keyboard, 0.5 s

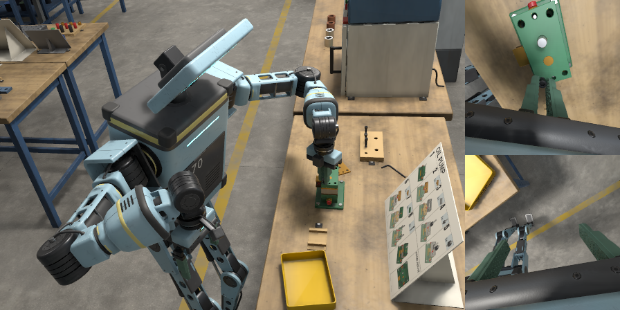R -179 875 795, 0 100 0, -53 0 -85, 110. L 195 1078 1293, 0 100 0, 73 0 -69, 12. Base. Camera 1196, -7 59 81, 99 11 0

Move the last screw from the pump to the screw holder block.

L> r22 x12
